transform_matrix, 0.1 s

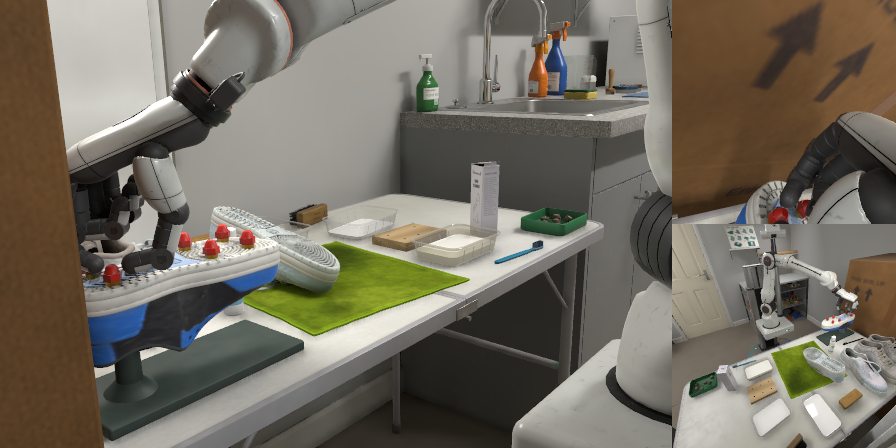R 505 446 859, 9 8 -99, 69 71 12, 5, tips 24 47 154, 26 85 157, 9 62 97, -14 58 86, -30 57 79. Base. Camera -112 767 1072, 66 -71 -24, -74 -67 -3
matrix: -0.716 0.693 0.088 0.505 0.698 0.712 0.076 0.446 -0.009 0.116 -0.993 0.859; gripper: 0.005; thumb: 0.024 0.047 0.154; index: 0.026 0.085 0.157; middle: 0.009 0.062 0.097; ring: -0.014 0.058 0.086; little: -0.030 0.057 0.079
base: 0.000 0.000 0.000

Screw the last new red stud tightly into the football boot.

matrix: -0.801 0.595 0.068 0.506 0.599 0.796 0.088 0.447 -0.001 0.111 -0.994 0.862; gripper: 0.008; thumb: 0.024 0.045 0.154; index: 0.025 0.088 0.157; middle: 0.009 0.062 0.102; ring: -0.014 0.058 0.089; little: -0.030 0.057 0.081
